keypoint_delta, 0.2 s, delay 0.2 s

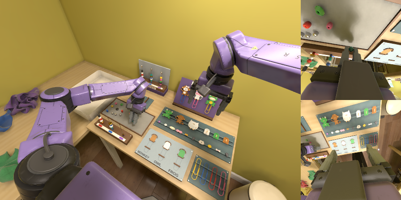R 199 368 312, 0 100 0, 85 0 -53, 94. L -95 614 407, -21 91 -36, 86 0 -51, 16. Base. Camera 654, 0 74 68, 100 0 0

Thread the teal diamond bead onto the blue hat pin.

R500500499500500501500500501 L463410491496500502504500497 B500500500
